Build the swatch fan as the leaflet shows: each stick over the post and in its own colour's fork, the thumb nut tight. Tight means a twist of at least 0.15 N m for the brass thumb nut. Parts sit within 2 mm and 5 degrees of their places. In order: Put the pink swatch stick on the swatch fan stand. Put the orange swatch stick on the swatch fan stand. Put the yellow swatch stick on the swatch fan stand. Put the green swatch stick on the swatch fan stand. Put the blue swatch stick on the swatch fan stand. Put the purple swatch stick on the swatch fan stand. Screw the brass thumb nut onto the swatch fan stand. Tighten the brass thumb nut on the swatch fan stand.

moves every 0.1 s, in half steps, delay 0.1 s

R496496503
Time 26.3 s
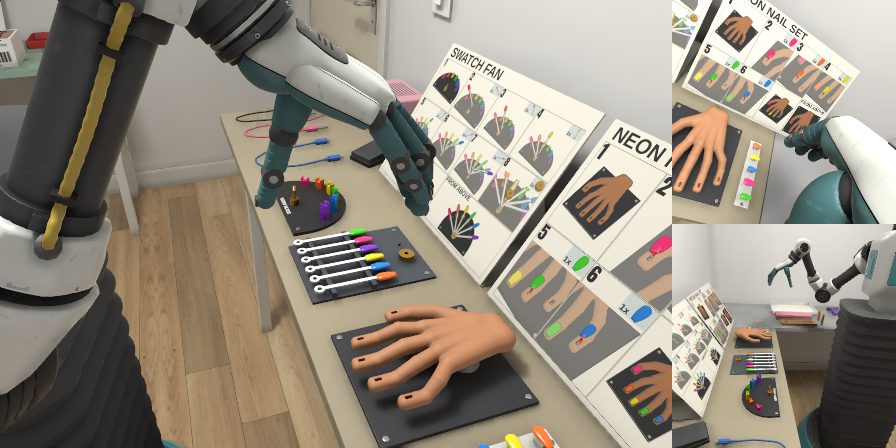C532 R502551344500600500600500510096t515488623i521606624m504606625r487607622l472604602e440563307

Rm500498500
Ri498500500m500481499r500489501l500498501
Ri496500500m500456485r500458494l502476507
R499498502i495500500m502444462r502436467l506446496
Rm502457456r503448447l507438468
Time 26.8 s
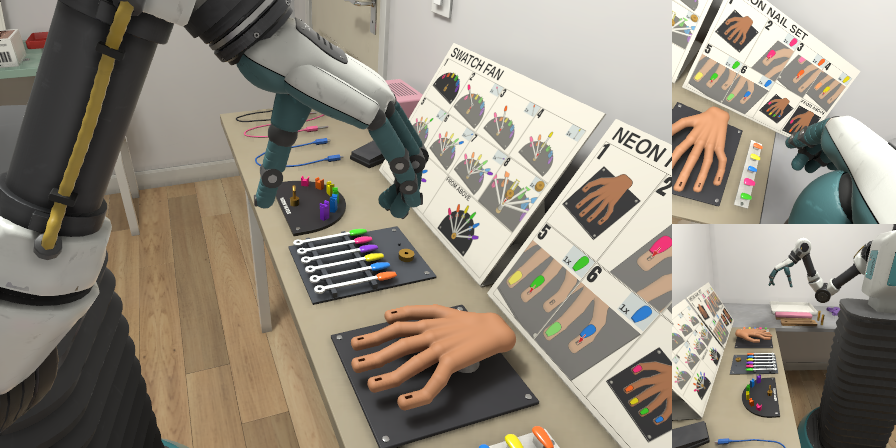C532 R501551344500600500600500510087t515488623i518605624m504574618r487579621l473591608e440563307

Ri498500500m502481468r502477454l504461454
Rr501496475l502487462
Rm500499494r500500493l500501483
Rm500500495r500500498
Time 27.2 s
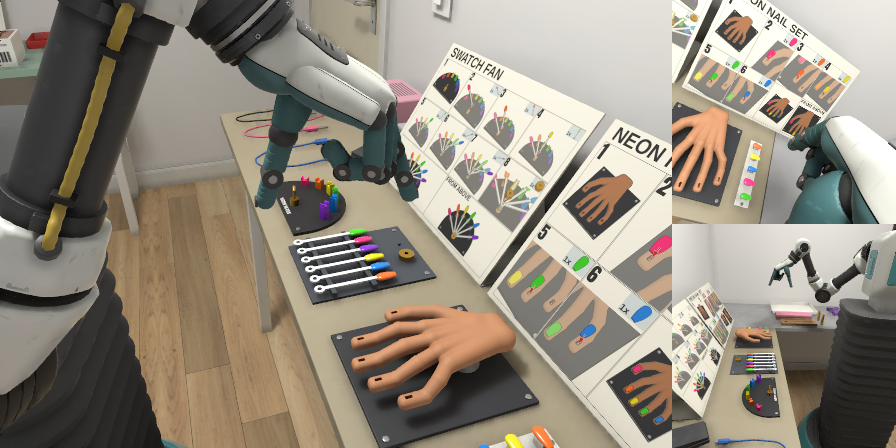C532 R502551344500600500600500510072t515488623i516605624m506544579r490540569l478539563e440563307

R496490503r500500498l501500498
R496476503l501500499e500480496
R496458503e497462496
R498448504e493450497
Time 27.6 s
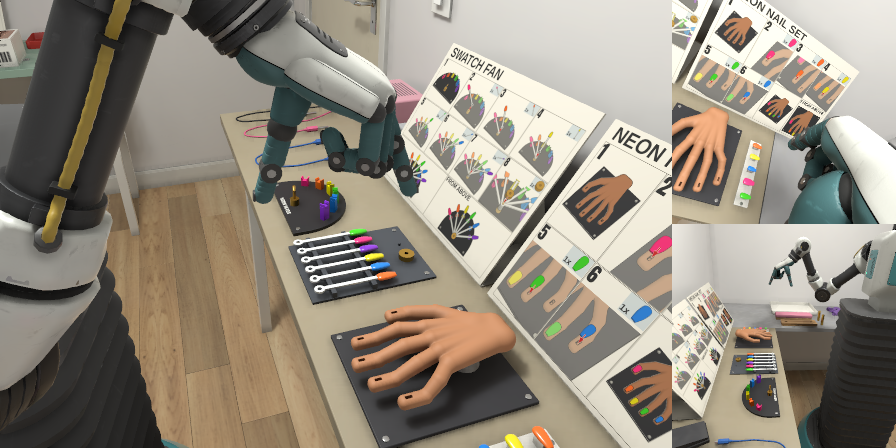C532 R501548344500600500600500510072t515488623i516605624m506544574r490540566l479539560e441562307

R498458504e488456497
R499474502e491472496
hold
R497500501
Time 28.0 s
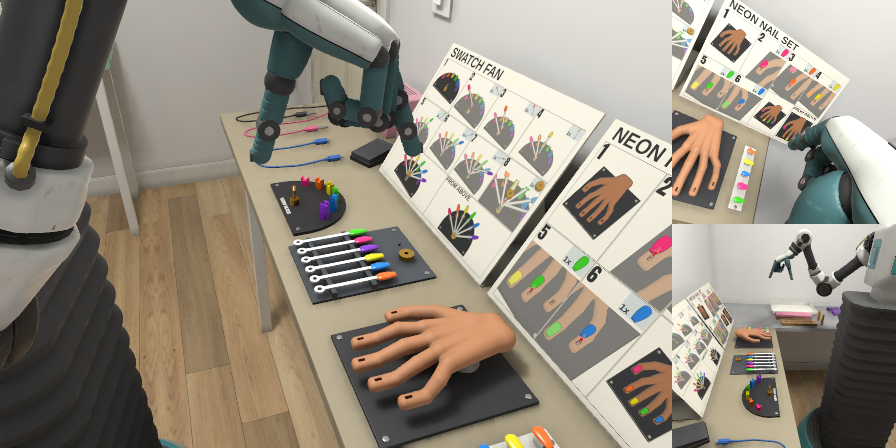C532 R502541344500600500600500510072t515488623i516605624m506544574r490540566l479539560e440553307

hold
hold
hold
hold
B500502505
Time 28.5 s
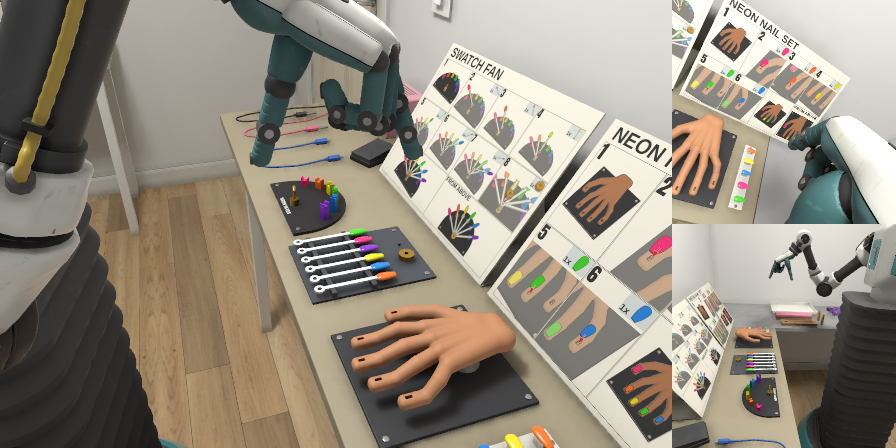C532 R501541344500600500600500510072t515488623i516605624m506544574r490540566l479539560e440553307

B501504514
B501508525
B501512535
B502515545
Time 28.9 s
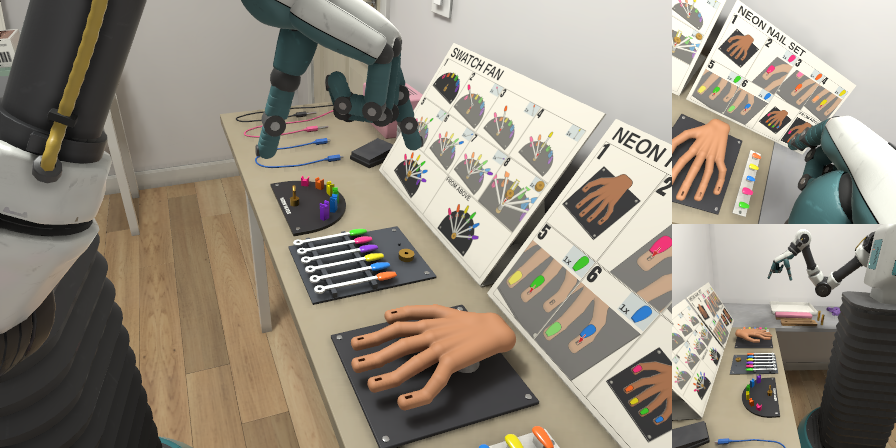C532 R503541349500600500599500514072t515488623i516605624m506544574r490540566l479539560e443553311

B502518555
B502520563
B502523570
B502525575
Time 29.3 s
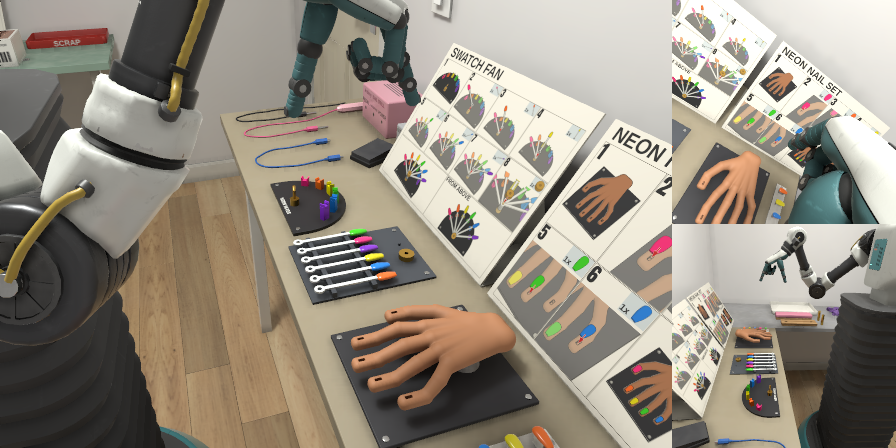C532 R506541376500600500596500528072t515488623i516605624m506544574r490540566l479539560e452553329

B502526579
B502527583
B502527583
B502527583
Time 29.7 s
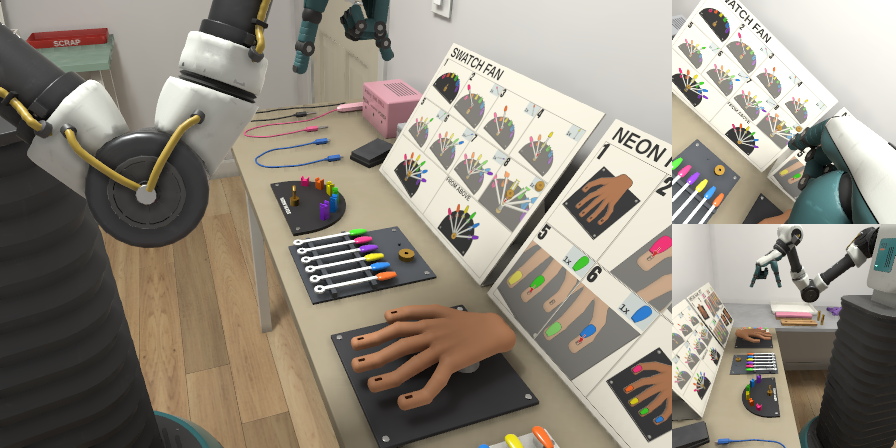C532 R503541415500600500587500549072t515488623i516605624m506544574r490540566l479539560e461553356

B502526580
B502525577
B502524574
B502522567
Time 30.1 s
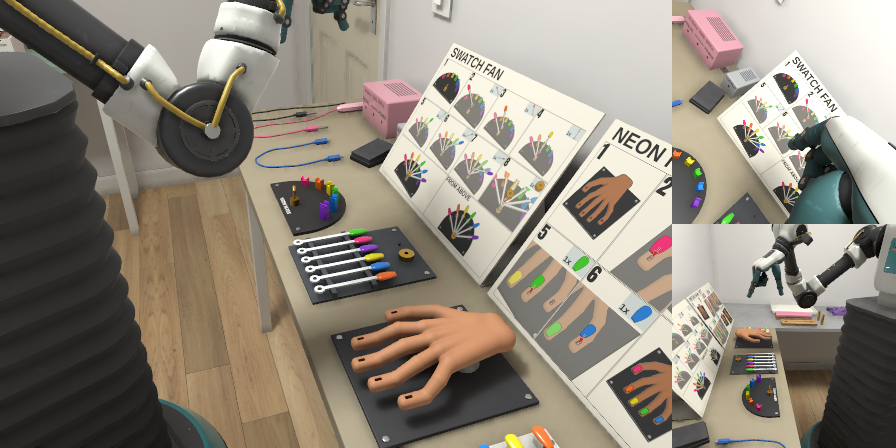C532 R490541453500600500573500568072t515488623i516605624m506544574r490540566l479539560e463553386

B502520559
B502517551
B502513541
B501509530
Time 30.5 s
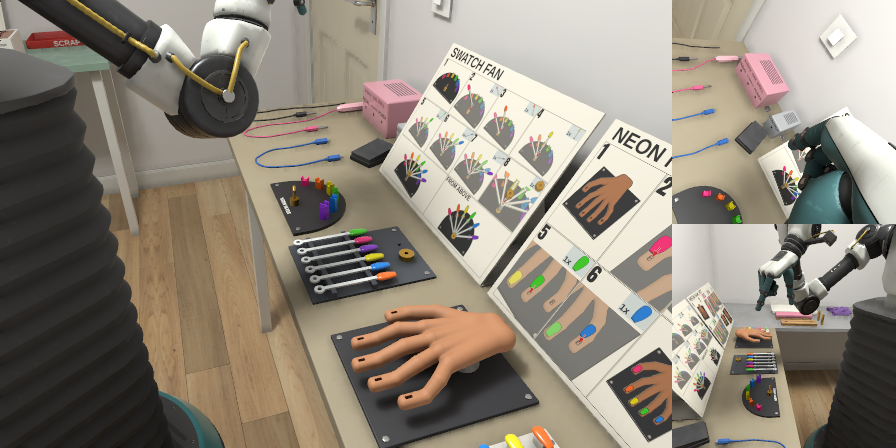C532 R475541480500600500560500580072t515488623i516605624m506544574r490540566l479539560e460553409

B501506520
hold
hold
hold
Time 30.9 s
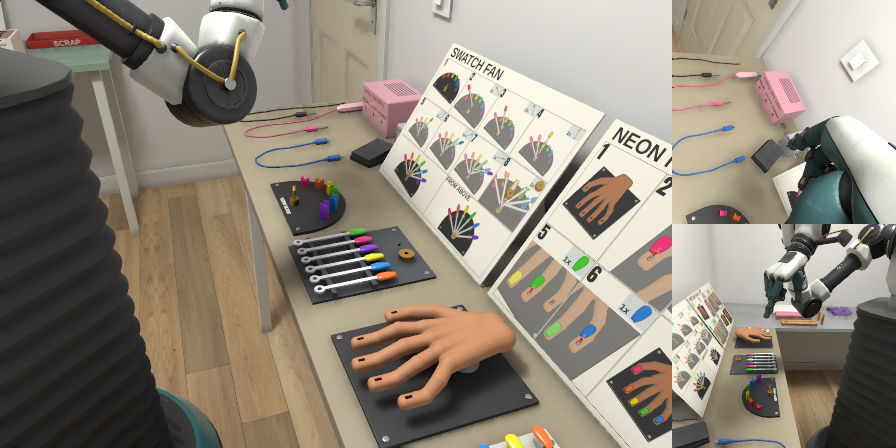C532 R469541488500600500555500584072t515488623i516605624m506544574r490540566l479539560e459553417

hold
hold
hold
R510520500501506512500t500510501i499490501
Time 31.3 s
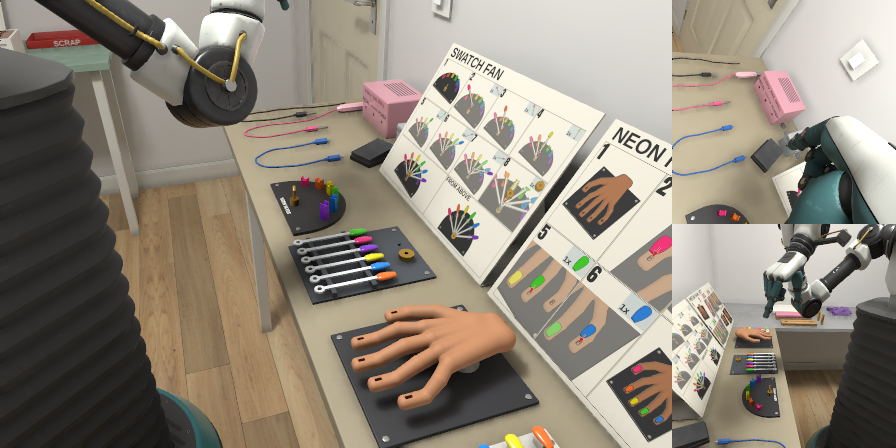C532 R469541488500600500555500584072t515488623i516605624m506544574r490540566l479539560e459553417

R527548493502514526500t500512501i499489501
R543576483505526544500t500513501i500487501
R545590475507536556500t500512500i500487500
R542594463509544564500t500513500i500487500
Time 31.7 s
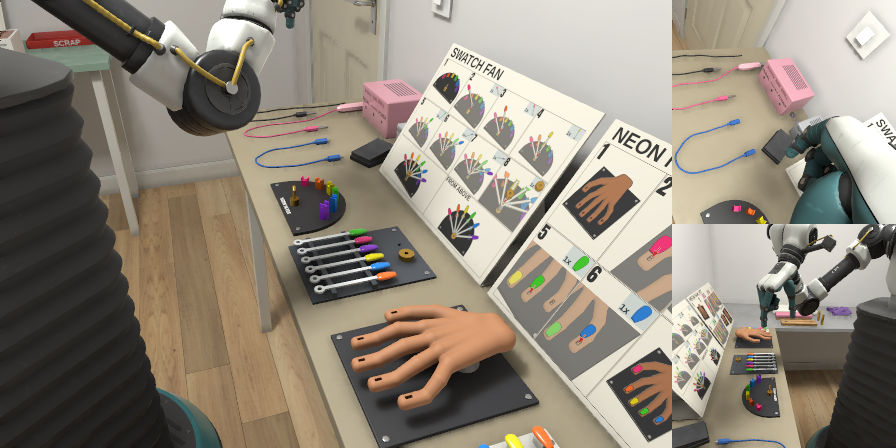C532 R473550487484599502561508579055t515499624i515594625m506544574r490540566l479539560e462553408

R537586456510548566500t500513500i500488500
R529572450510552566500t500512500i500488500
R522562447510556566500t500511500i500488500
R513550445507556564500t500509500i500488500
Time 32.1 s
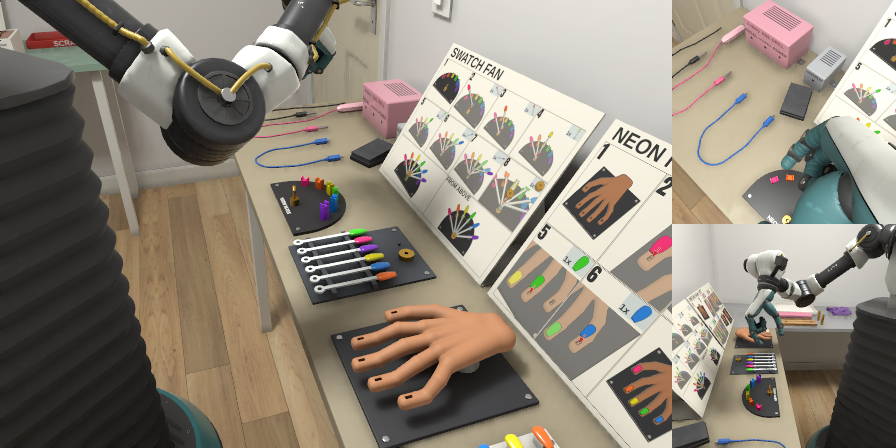C532 R480567480446582520574535558032t515514624i515578625m506544574r490540566l479539560e466550386

R509544444505556565500t500509500i500488500
R503534446505558565500t500509500i500489500
R498528449505558565500t500510500i500495500
R491520455504558567500t500502499i500496499
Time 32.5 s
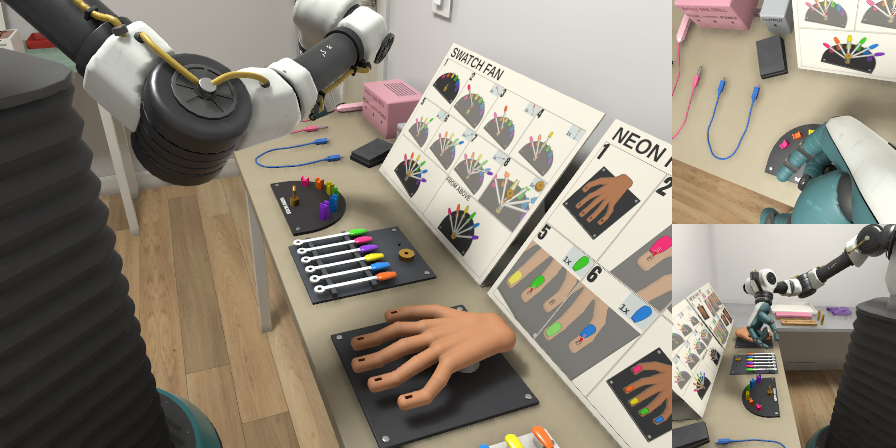C532 R481575470429552548569565531014t515525625i515564626m506544574r490540566l479539560e465544366

R486514458504556567500t501514496i503485495m500500498r500501498l500500498
R483508465503554565500t500503499i500496499m501500500r500501500l500500499
R480504470502550565500t501515496i502487496m500500498r500500498l500500498
R479500474502550567500t502522491i503481491m500500497r500500497l500500497
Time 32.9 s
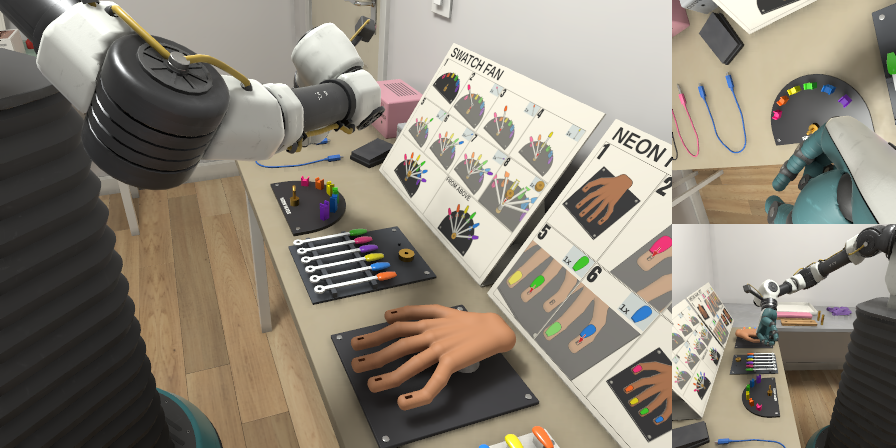C532 R480578462438519576542590511000t516536622i517553623m506544573r490541565l479539559e463536352

R482500476500552568500t500498501i500502501m500500501r500500501l500500501
R485500479498554568500t500499501i499502501m500500497r500501498l500501498
R491500482499554570500t499492503i498511503m500500503r500500502l500500502
R498500484498552566500i498508502r500500502
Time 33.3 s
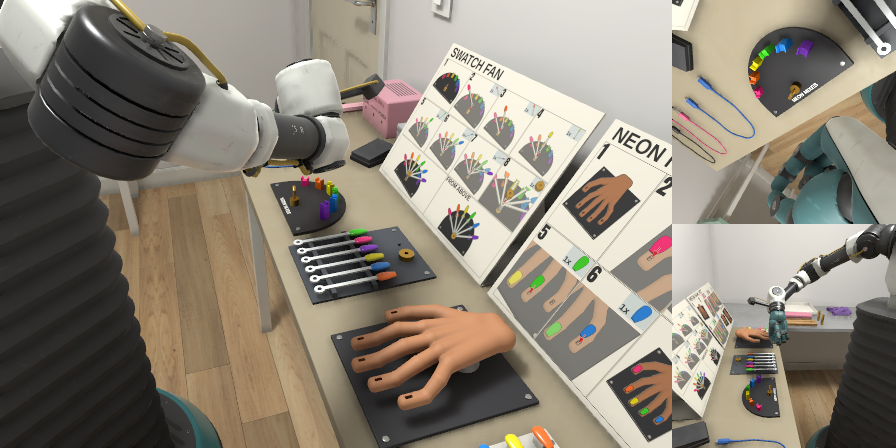C532 R478577457466496594499600504000t516538622i517553623m506544572r490541564l479539558e460529343

R506502484497552564500m500500502r500500502l500500502
R513506485495554565500m500500501r500500501l501500501
R520512483496556567500t501500500
R524518482493556565500
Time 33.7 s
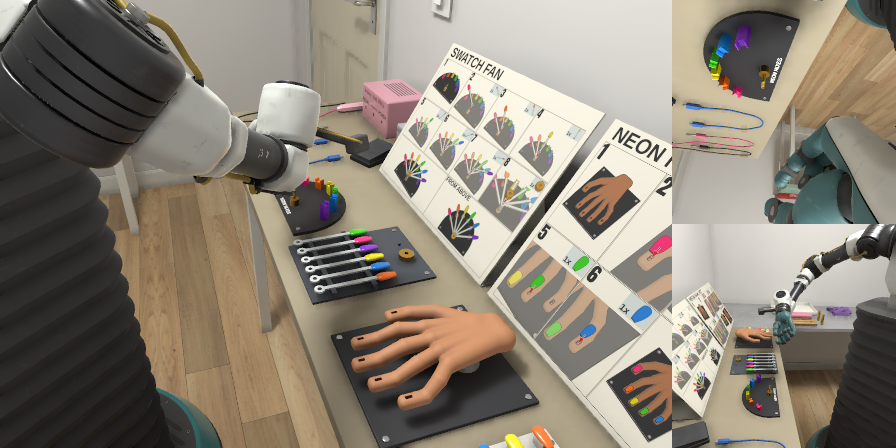C532 R480578454505491599457590510004t514533624i516560625m506544574r490541566l478539559e459524339

R528524479493556564500
R532528478491556564500e498488492
R535534475488558563500
R537540473487558563500
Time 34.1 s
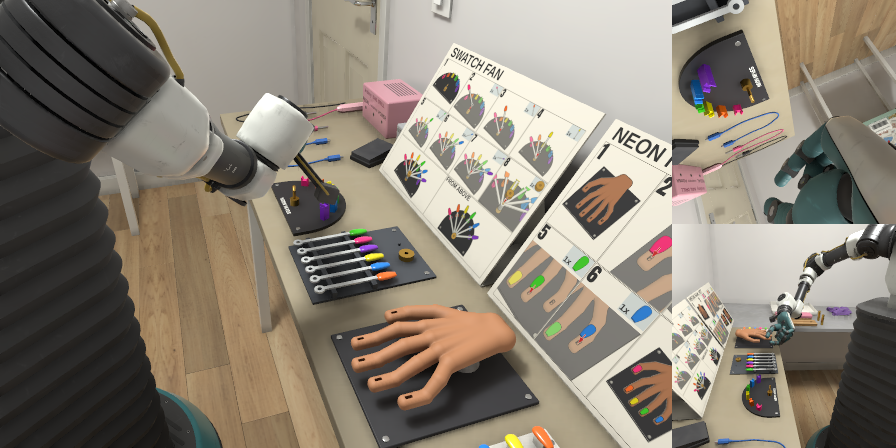C532 R487583449543506590430565529004t515533624i516560625m506544574r490540566l479539559e457522336

R534540471488556561500
R532542472488554561500
R528544473488554559500
R524542473486554559500
